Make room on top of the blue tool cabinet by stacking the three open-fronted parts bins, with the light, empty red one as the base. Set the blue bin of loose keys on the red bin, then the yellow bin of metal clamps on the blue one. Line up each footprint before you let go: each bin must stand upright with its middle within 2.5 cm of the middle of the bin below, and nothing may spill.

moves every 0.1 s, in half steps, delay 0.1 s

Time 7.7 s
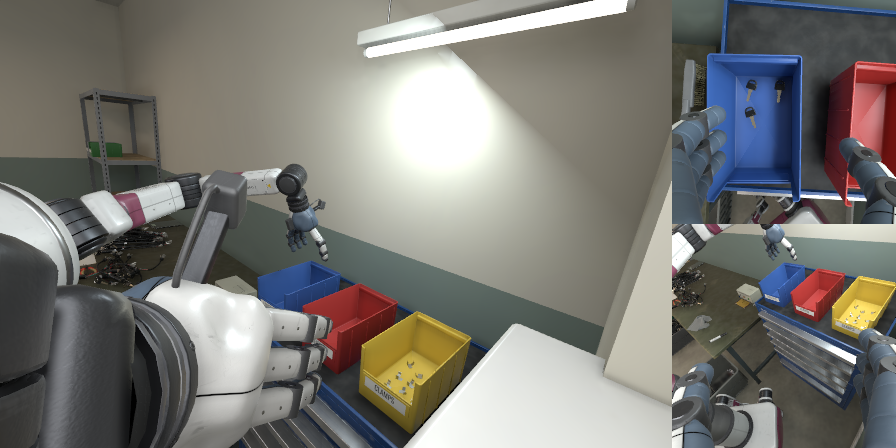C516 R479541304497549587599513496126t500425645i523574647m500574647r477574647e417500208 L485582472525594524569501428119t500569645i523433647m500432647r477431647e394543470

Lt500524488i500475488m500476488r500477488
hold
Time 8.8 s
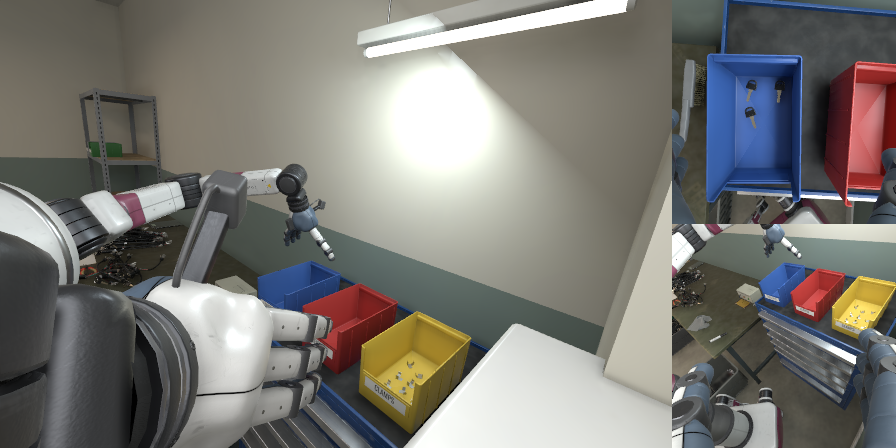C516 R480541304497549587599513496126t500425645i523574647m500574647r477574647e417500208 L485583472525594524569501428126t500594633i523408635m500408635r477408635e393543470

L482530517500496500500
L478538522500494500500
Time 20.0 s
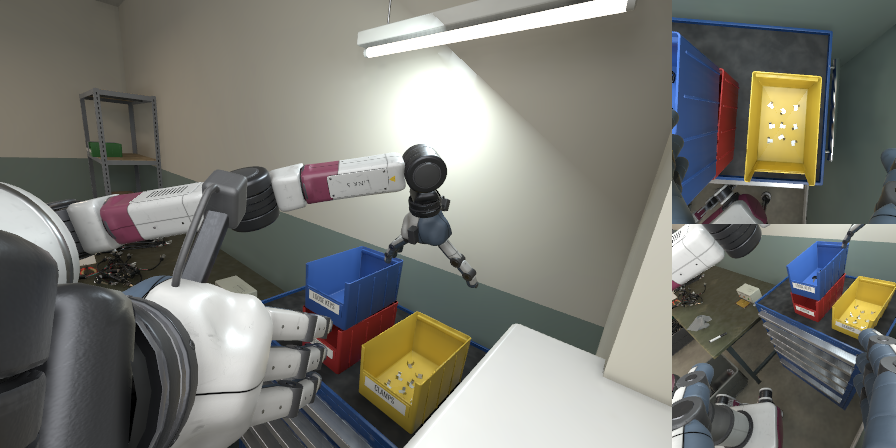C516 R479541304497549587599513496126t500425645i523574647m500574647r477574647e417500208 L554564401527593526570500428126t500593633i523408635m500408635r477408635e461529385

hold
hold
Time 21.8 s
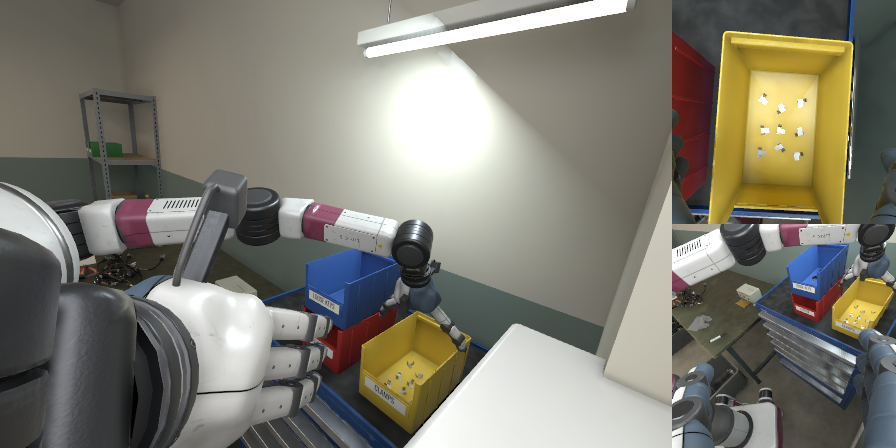C516 R479541304497549587599513496126t500425645i523574647m500574647r477574647e417500208 L554599401527593526570500428126t500593633i523408635m500408635r477408635e461541404

hold
L500508500
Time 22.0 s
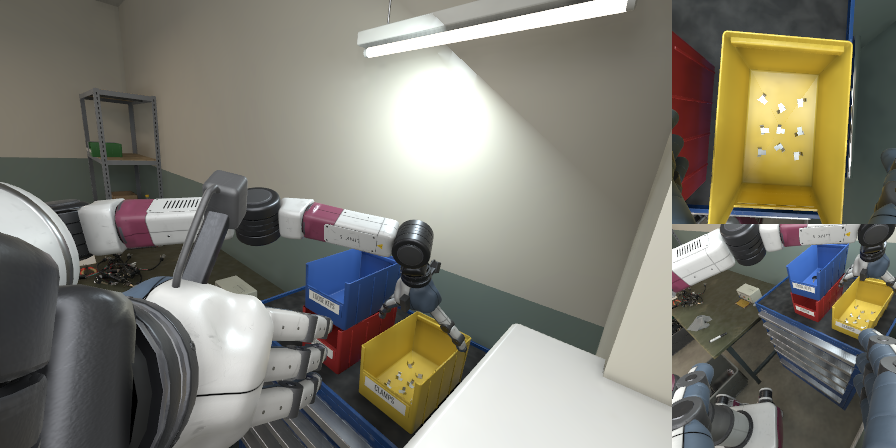C516 R479541304497549587599513496126t500425645i523574647m500574647r477574647e417500208 L554599401527593526570500428126t500593633i523408635m500408635r477408635e461541404

L500520500
L500532500
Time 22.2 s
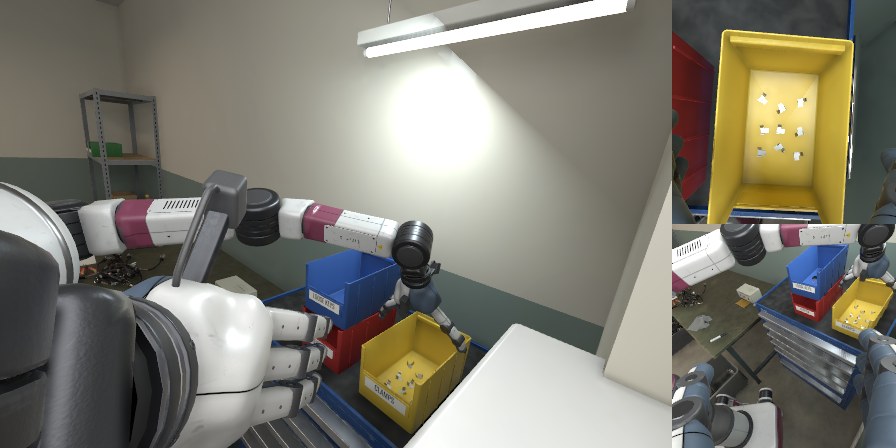C516 R479541304497549587599513496126t500425645i523574647m500574647r477574647e417500208 L554601401527593526570500428126t500593633i523408635m500408635r477408635e461542404

L499538502
L500538500
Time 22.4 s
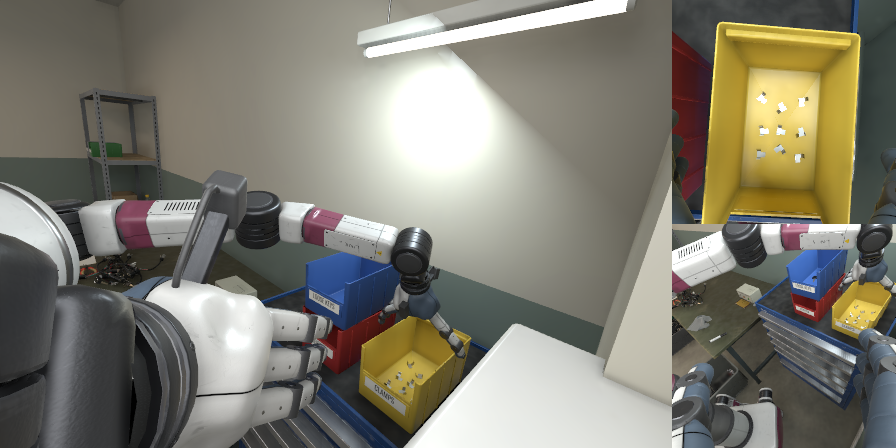C516 R479541304497549587599513496126t500425645i523574647m500574647r477574647e417500208 L554605401527593526570500428126t500593633i523408635m500408635r477408635e461544404

L500534500
L500524500
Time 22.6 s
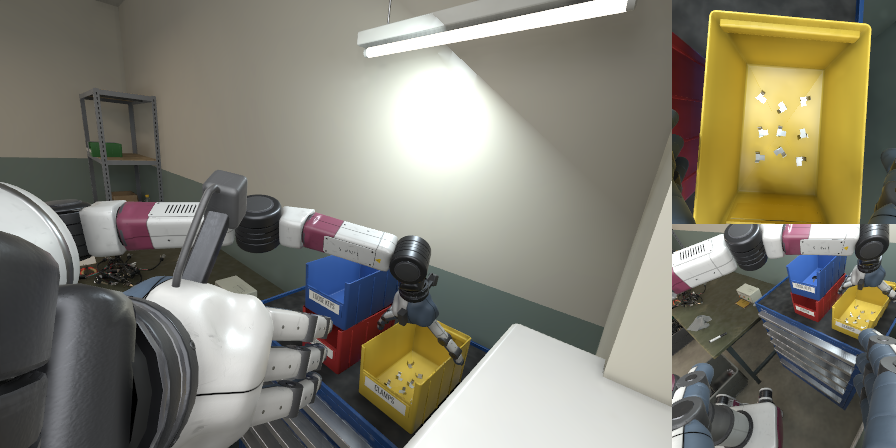C516 R479541304497549587599513496126t500425645i523574647m500574647r477574647e417500208 L554608401527593526570500428126t500593633i523408635m500408635r477408635e461546404

L500516500
L500508500
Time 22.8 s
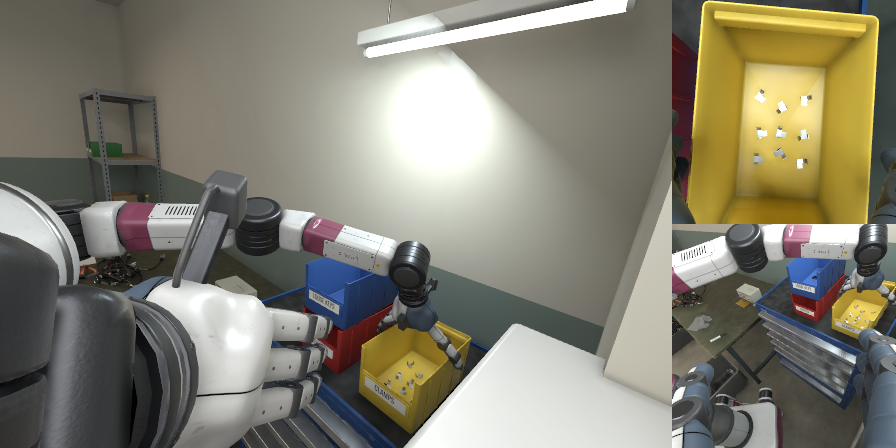C516 R479541304497549587599513496126t500425645i523574647m500574647r477574647e417500208 L554610401527593526570500428126t500593633i523408635m500408635r477408635e461547404

hold
hold
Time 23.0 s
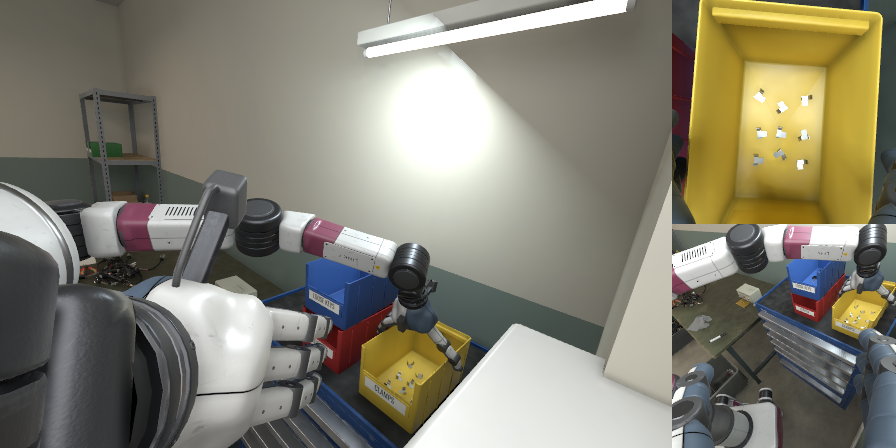C516 R479541304497549587599513496126t500425645i523574647m500574647r477574647e417500208 L554611401527593526570500428126t500593633i523408635m500408635r477408635e461547404

Lt500498502i500504503m500504503r500505503
Lt500497503i500505504m500505504r500505504
Lt500497503i500505504m500505504r500505504
Lt500495504i500505504m500505504r500499500
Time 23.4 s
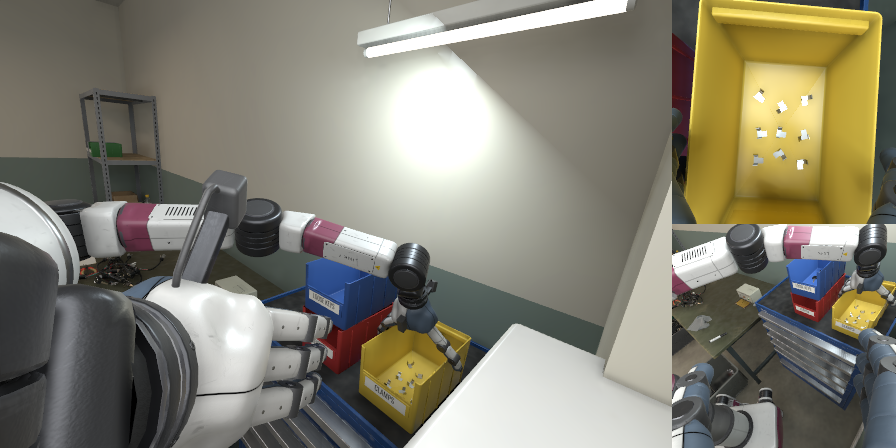C516 R479541304497549587599513496126t500425645i523574647m500574647r477574647e417500208 L554610401527593526570500428126t500592634i523412637m500412637r477411637e461547404

Lt500494505i500505504m500505504r500499499
Lt500493505i500506504m500506504
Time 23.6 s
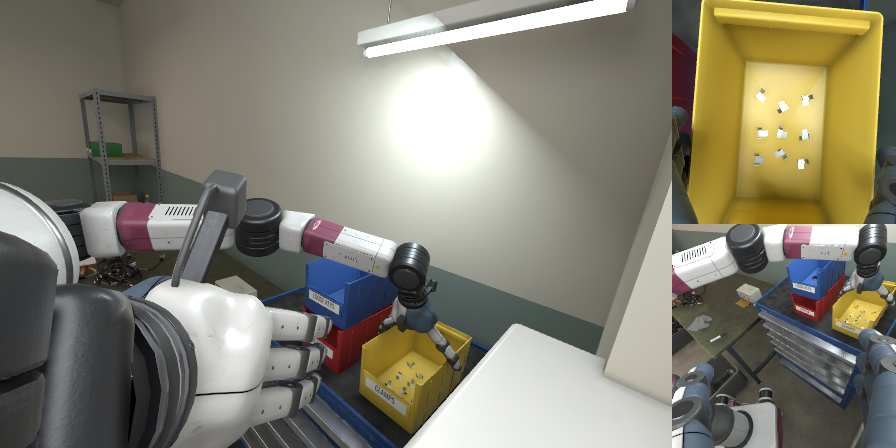C516 R479541304497549587599513496126t500425645i523574647m500574647r477574647e417500208 L554610401527593526570500428126t500589636i523414640m500414640r477411637e461547404

Lt500492505i500507504m500502501r500499499
Lt500496502i500504502
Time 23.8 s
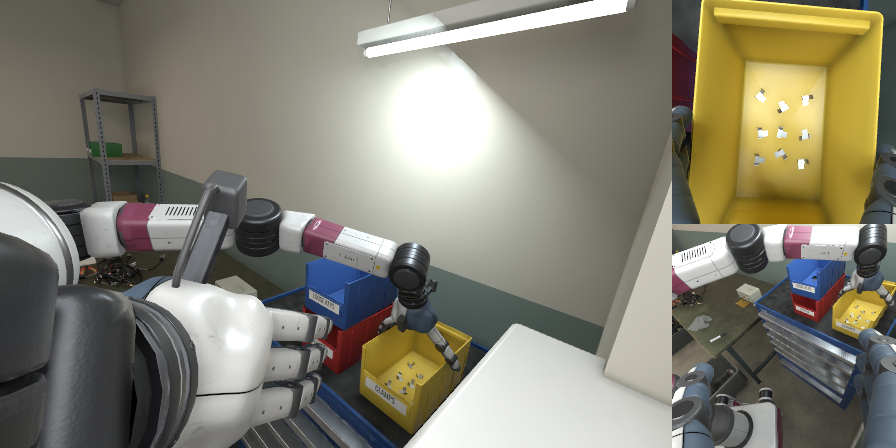C516 R479541304497549587599513496126t500425645i523574647m500574647r477574647e417500208 L554610401527593526570500428126t500587639i523417642m500415641r477410637e461547404

Lt500485507i500507503m500509504r500507504
Lt500474510i500514505m500517507r500513506
L500500500t500464512i500520508m500522509r500517508
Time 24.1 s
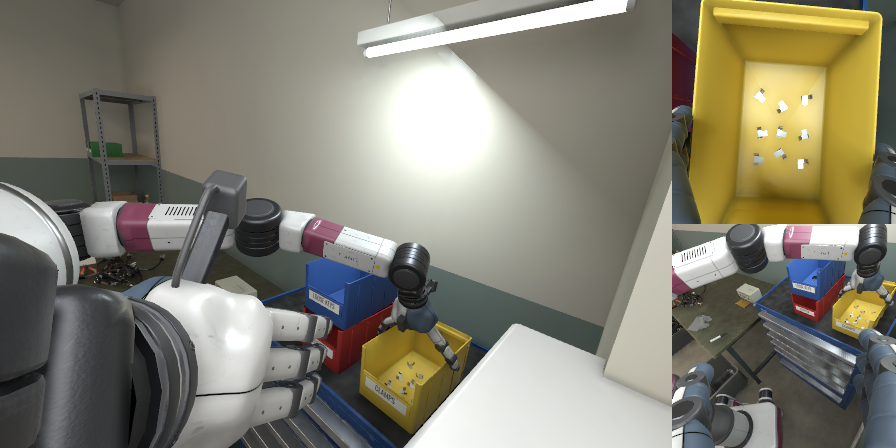C516 R479541304497549587599513496126t500425645i523574647m500574647r477574647e417500208 L554610401527593526570500428126t500585640i523417642m500416641r477412638e461547404

L500492500t500465511i500520507r500513506
L500478500m500521508
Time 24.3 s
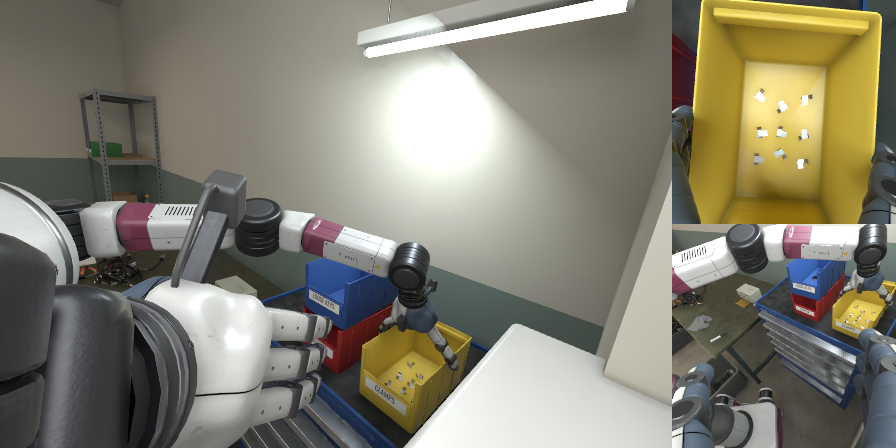C516 R479541304497549587599513496126t500425645i523574647m500574647r477574647e417500208 L554610401527593526570500428126t500583640i523418642m500417641r477415639e461547404

L500452500i500520507
L496428499
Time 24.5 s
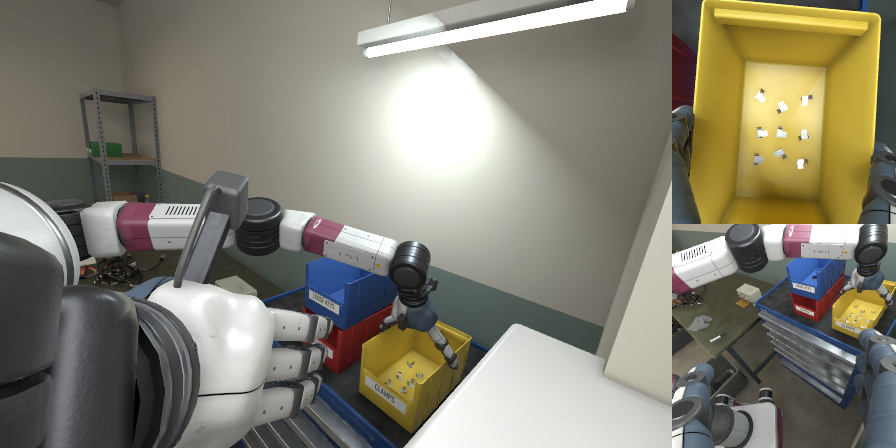C516 R480542304497549587599513496126t500425645i523574647m500574647r477574647e417500208 L554608401527593526570500428126t500583640i523418642m500417641r477415639e461545404

L490408499
L485400499
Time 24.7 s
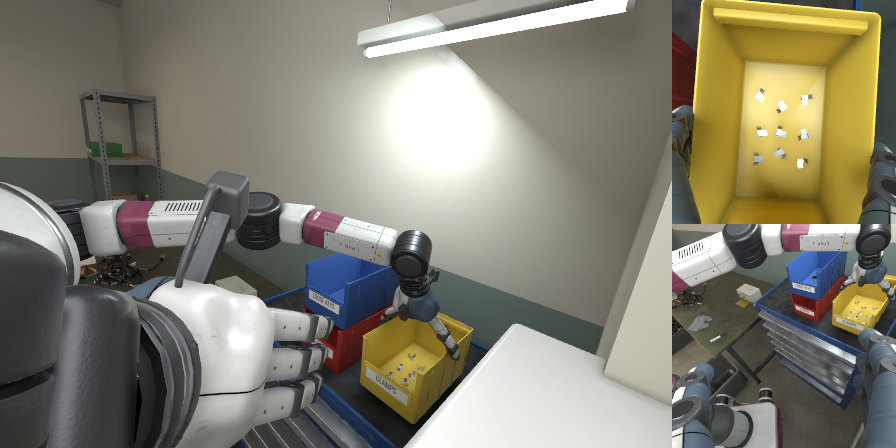C516 R480541304497549587599513496126t500425645i523574647m500574647r477574647e417500208 L553599401527593526569500428126t500583641i523418642m500417641r477415639e460540406

L484398499
L480400496
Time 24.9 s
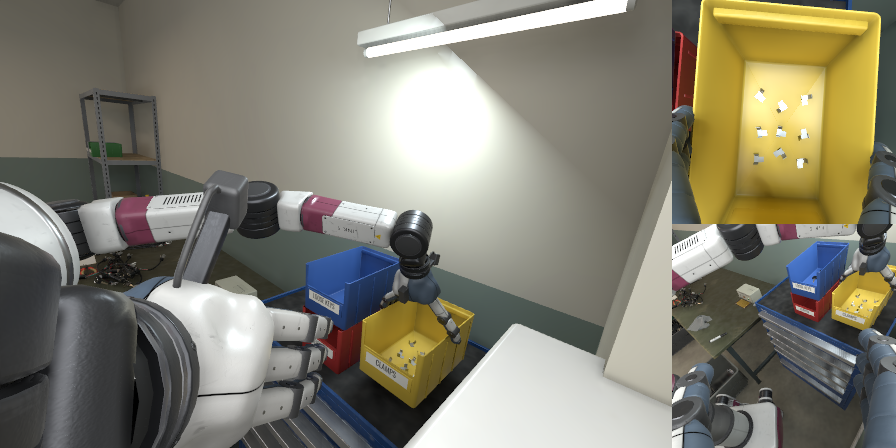C516 R480541304497549587599513496126t500425645i523574647m500574647r477574647e417500208 L552589401527593526570500428126t500583641i523418642m500417641r477415639e459534407

L478400497i500521507m500522508r500510505
L477400499
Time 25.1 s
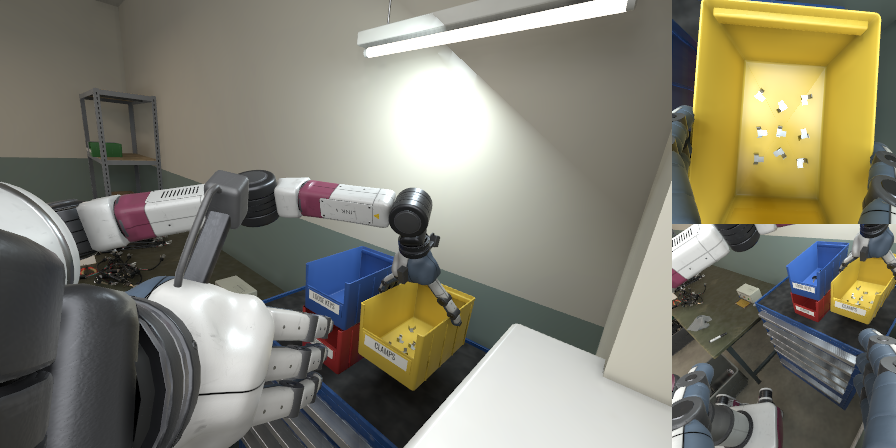C516 R480541304497549587599513496126t500425645i523574647m500574647r477574647e417500208 L550578401527593526569500428126t500583641i523418642m500417641r477415639e457528409

L477400499
L478400497
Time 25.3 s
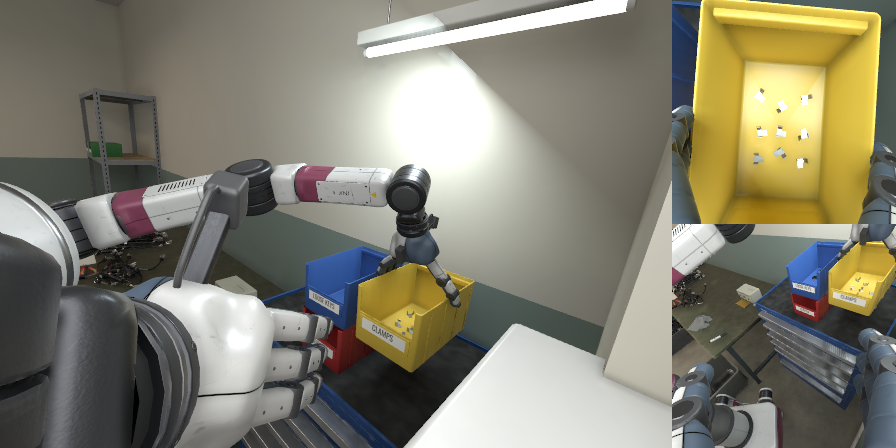C516 R480541304497549587599513496126t500425645i523574647m500574647r477574647e417500208 L547568401527593526569500428126t500583641i523418642m500417641r477415639e456523409

L479400495
L477402499
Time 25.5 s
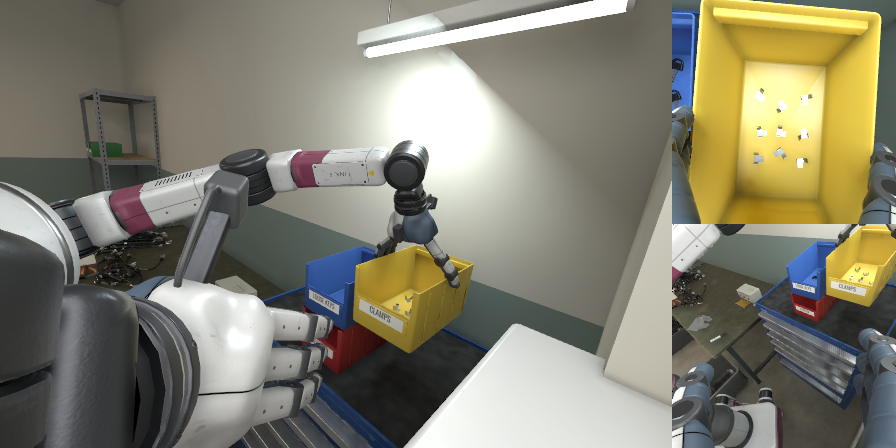C516 R480541304497549587599513496126t500425645i523574647m500574647r477574647e417500208 L545557400527593526569500428126t500583641i523418642m500417641r477415639e454518408

L471418518
L463438540t500467510m500523508
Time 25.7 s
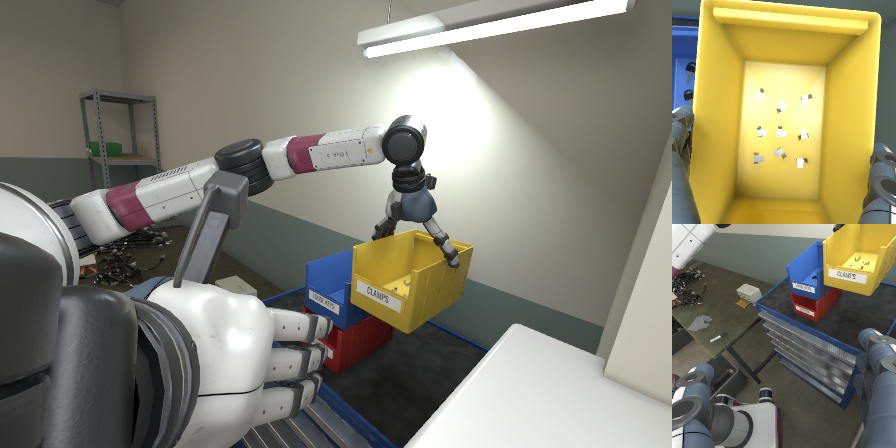C516 R480541304497549587599513496126t500425645i523574647m500574647r477574647e417500208 L543547400527593526569500428126t500583640i523418642m500417641r477415639e452514408

L457466566502502501500
L454490581
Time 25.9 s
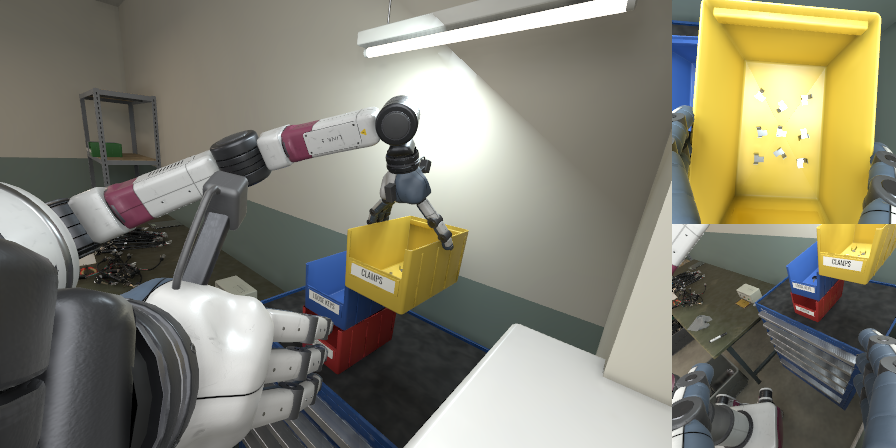C516 R480541304497549587599513496126t500425645i523574647m500574647r477574647e417500208 L538542406527593526569500428126t500583640i523418642m500417641r477415639e449512415

L453502590500500500500
L452504587
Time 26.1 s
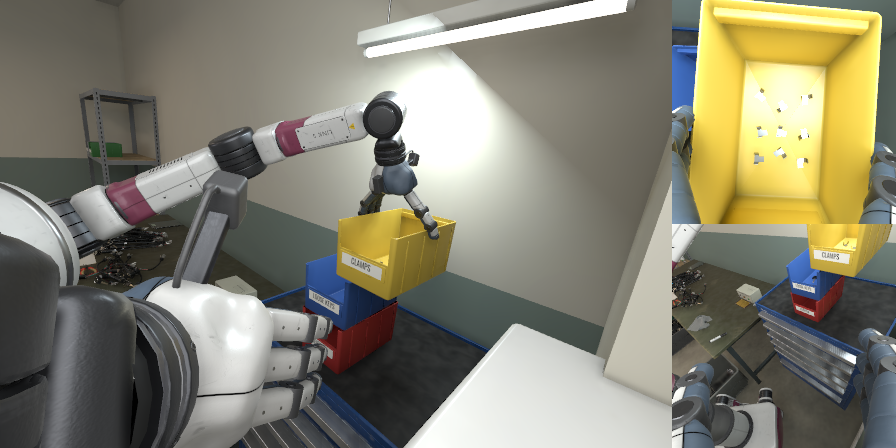C516 R480541304497549587599513496126t500425645i523574647m500574647r477574647e417500208 L533542415527593526569500427126t500583640i523419642m500417641r477415639e444512425

L450504585i500522507r500509504
L452506581
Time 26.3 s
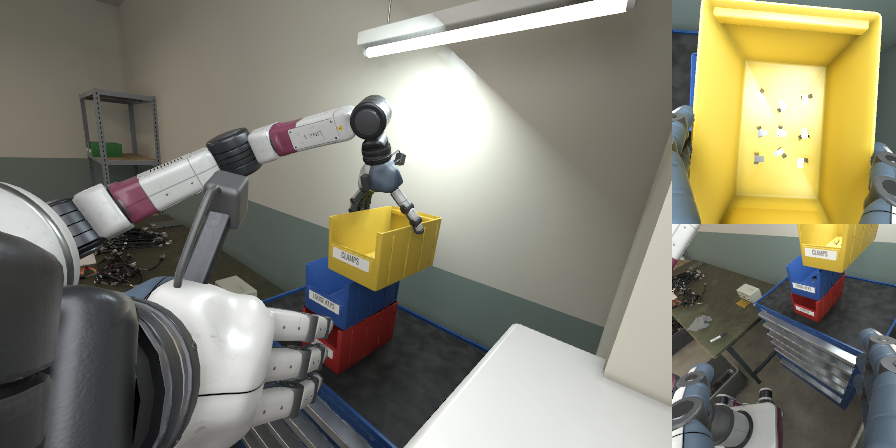C516 R480541304497549587599513496126t500425645i523574647m500574647r477574647e417500208 L528543424528593526569500427126t500583640i523419642m500417641r477415639e438512434

L458506568
L466508552
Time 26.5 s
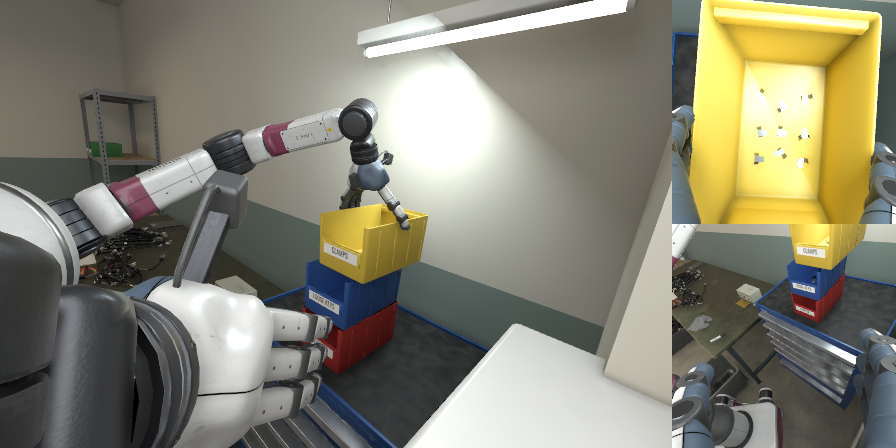C516 R479541304497549587599513496126t500425645i523574647m500574647r477574647e417500208 L523543433528593526569500428126t500583640i523419642m500417641r477416639e433514440

L474506533
L483502520t500467510m500524508r500508504
